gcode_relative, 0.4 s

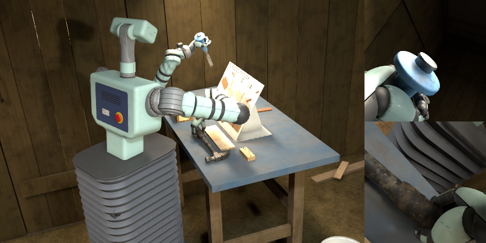R 378 -80 20, 13 -6 -99, -88 46 -14, 0, tips 13 39 101, 21 51 103, 5 46 100. L 542 -31 443, 48 -88 1, -80 -44 -41, 0, tips 9 -49 91, 16 -27 76, 5 -32 57. Base. Camera -934 -1404 973, 61 67 -42, 71 -70 -8

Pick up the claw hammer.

T1 G91 G1 X-0.1 Y0.5 Z0.4 A3.4 B7.0 C0.1 S0.3
T1 M100 (thumb) -0.4 -1.6 1.8
